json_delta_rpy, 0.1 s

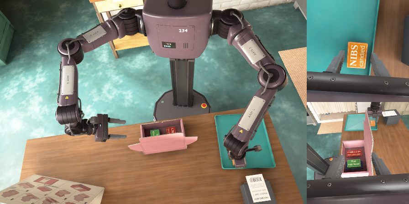R 541 -192 301, -23 82 -53, 96 27 0, 59. L 538 352 42, -4 25 -97, 98 18 0, 58. Base. Camera 854 113 1207, -45 -19 -88, -16 98 -12

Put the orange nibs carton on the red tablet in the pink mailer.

{"left": {"position": {"x": -0.1, "y": -0.2, "z": -3.1}, "grip": 0.50}}
